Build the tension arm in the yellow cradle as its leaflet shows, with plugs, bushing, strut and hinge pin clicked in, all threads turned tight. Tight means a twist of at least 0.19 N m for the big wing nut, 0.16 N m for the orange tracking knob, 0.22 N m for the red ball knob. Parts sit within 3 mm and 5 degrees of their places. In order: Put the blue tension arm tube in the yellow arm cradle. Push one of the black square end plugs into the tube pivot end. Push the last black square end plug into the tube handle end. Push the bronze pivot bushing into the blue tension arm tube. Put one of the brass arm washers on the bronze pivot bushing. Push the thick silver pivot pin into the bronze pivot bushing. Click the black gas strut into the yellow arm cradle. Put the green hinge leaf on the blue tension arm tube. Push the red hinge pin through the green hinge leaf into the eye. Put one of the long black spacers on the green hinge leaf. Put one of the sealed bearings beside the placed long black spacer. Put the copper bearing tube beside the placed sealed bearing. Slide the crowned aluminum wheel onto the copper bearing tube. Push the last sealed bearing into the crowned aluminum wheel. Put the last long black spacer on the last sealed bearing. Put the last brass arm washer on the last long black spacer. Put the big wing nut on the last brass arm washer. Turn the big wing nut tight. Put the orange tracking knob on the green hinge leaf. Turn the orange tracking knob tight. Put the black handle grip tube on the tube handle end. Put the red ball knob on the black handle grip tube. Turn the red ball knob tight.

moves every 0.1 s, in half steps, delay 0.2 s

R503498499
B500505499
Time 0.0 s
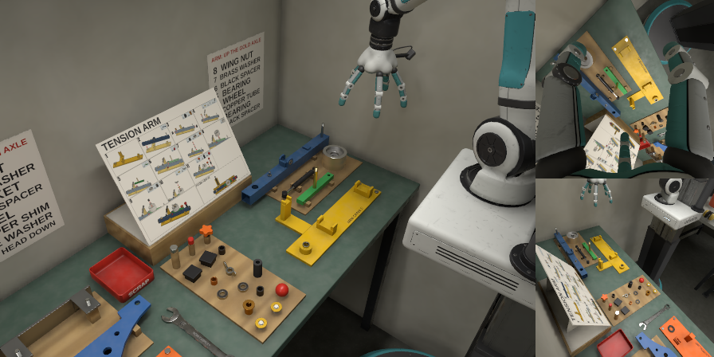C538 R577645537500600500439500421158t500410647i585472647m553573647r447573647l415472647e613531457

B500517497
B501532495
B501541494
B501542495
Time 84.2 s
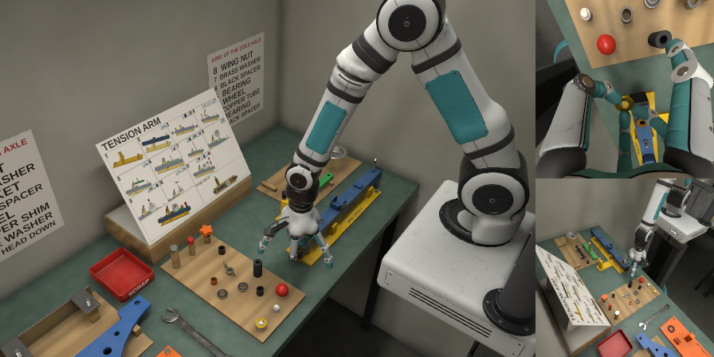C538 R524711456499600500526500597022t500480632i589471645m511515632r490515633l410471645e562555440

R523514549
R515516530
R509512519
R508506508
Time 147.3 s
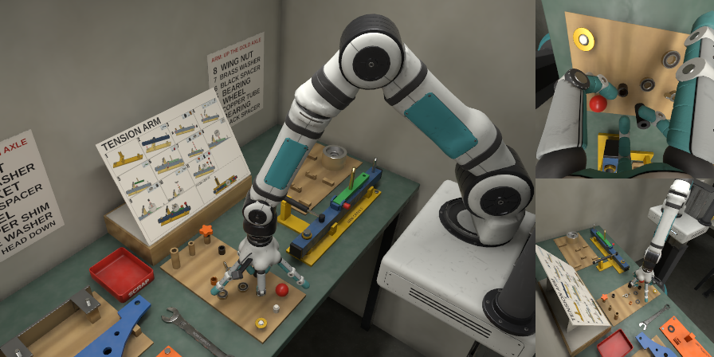C538 R499722436500600500490500600043t500471632i612464630m517524632r482523633l387463629e544568429

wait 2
R504512500t500504500m498497500r502497500
R507526499t500505500m497496500r503496500
R505534498t500505500m497496500r503496500
R505536498t500504500m497496500r503496500
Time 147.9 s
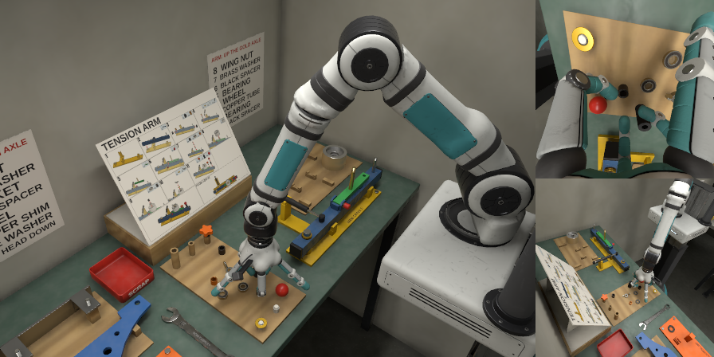C538 R499724436500600500490500600039t500473632i611464631m516522633r483522633l387463629e544569429

R504530500t500504500m497496500r503496500
R504520500501500498500t500504500m497496500r503496500
Rt500504500m497496500r503496500
R502500501t500504500m497496500r503496500
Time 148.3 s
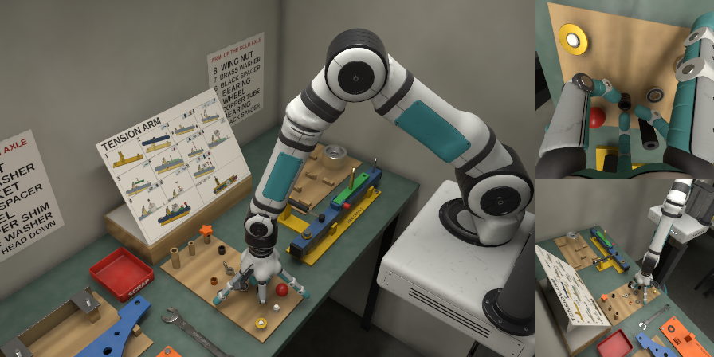C538 R499732435500600500491500600028t500478632i611464631m513518633r487517633l387463629e539574429

Rt500504500m497496500r503496500
Rt500504500m497496500r504496500
Rt500499500m500500499r501500499
Rt500503497i500500499m498497497r502497497l501500501
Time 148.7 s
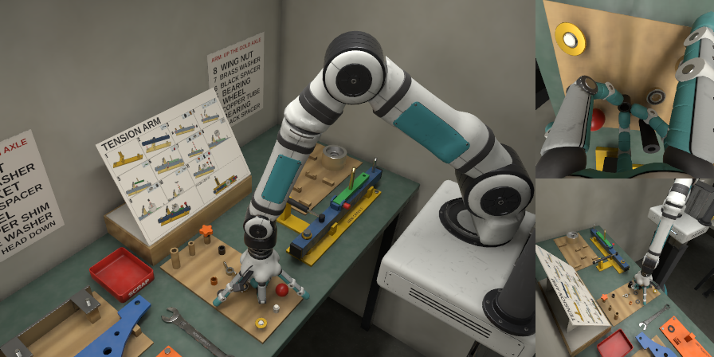C538 R499732435501600500491500600018t500483633i611464631m510513633r490513633l387463629e538576429

Rt500507494i497501502m496494494r504494494l504501504
Rt500510493i495502505m494493494r505492494l507502506
Ri495502504r505493494l507502506
Ri496501503l506502505
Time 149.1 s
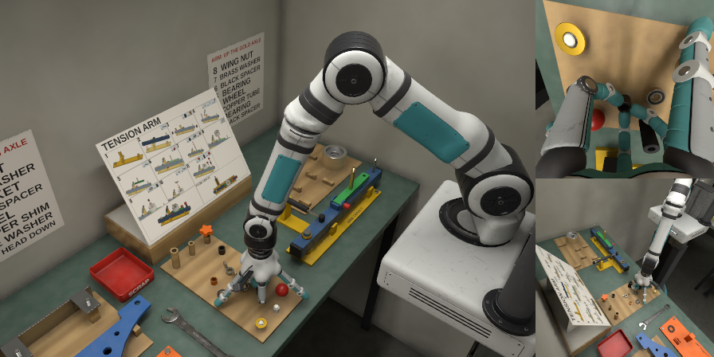C538 R499732435501600500491500600015t500484631i607465634m509512632r491512632l389464631e538576429

Ri496501503m496493495l506502505
Ri494502504l506502505
R502496501i496501503
R504482502
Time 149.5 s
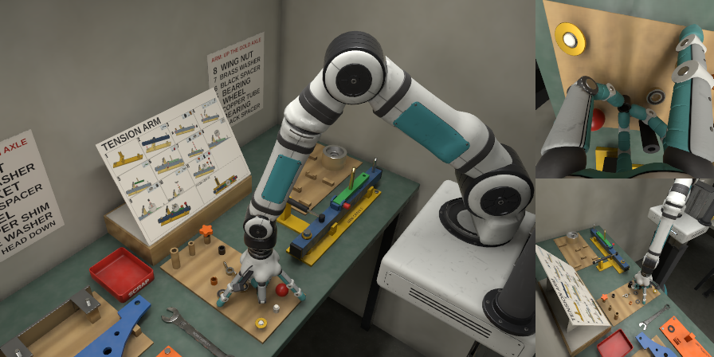C538 R499732435501600500491500600015t500484631i602467638m508512631r490512632l397466638e538576429

R508464506i498501501
R522448520i500500499
R533438535
R545442554i497501502r506494494
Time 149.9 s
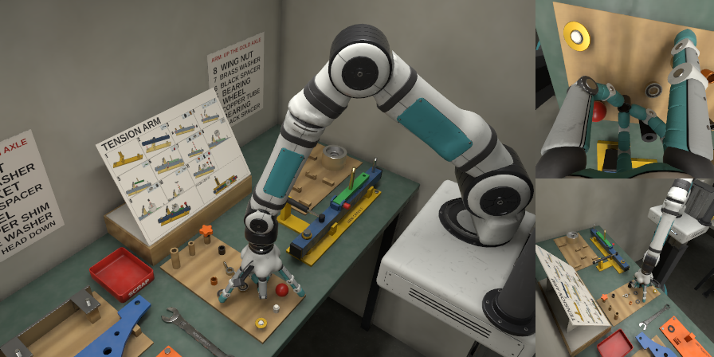C538 R500727436500600500490500600015t500484631i598468641m508512632r490512632l400467640e541572429

R556452567i493502504m497493495
R562460574500500500500
R562464574i497501501
R562466574i498501501r506494495
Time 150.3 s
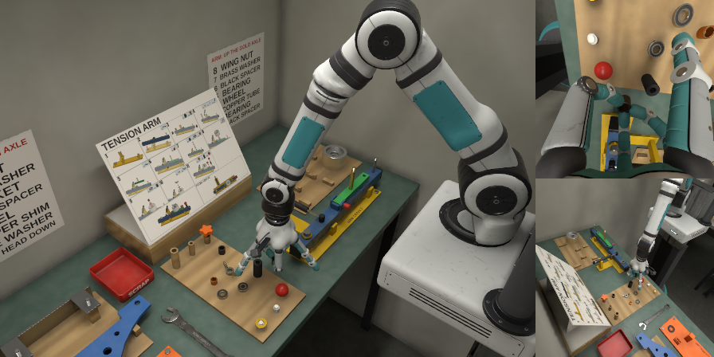C538 R511715449500600500490500600015t500484631i594470643m509512632r491512632l400467640e552562435

R562466574i498501501
R562464574
R562464574
R564464575
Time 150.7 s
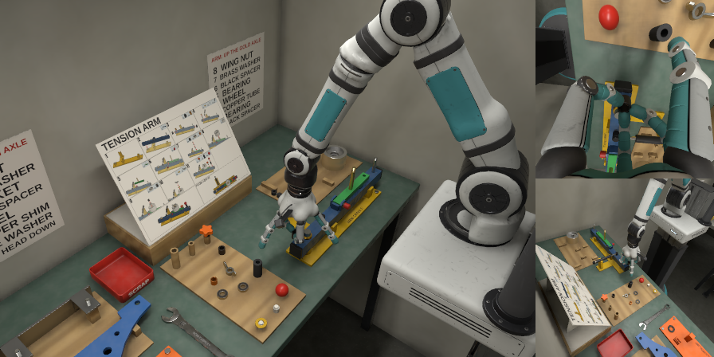C538 R524708465500600500490500600015t500484631i591471645m509512632r491512632l400467640e564555443

R563464577
R561464576
R562466574
R562466574
